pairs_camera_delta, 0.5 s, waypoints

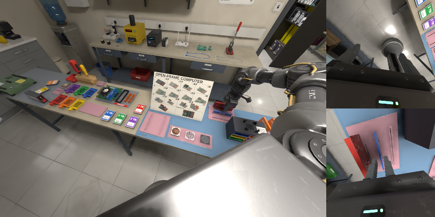R 463 0 809, 0 64 77, -28 74 -61, 20. L -549 51 304, 0 64 77, 92 -30 25, 110. Base. Camera 703, 0 -64 -77

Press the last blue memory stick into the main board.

R: position x=+3 y=+29 z=+37 rotation rx=+0.0 ry=+0.3 rz=+0.3 | base forward=+0 left=+0 turn_left=+0.0
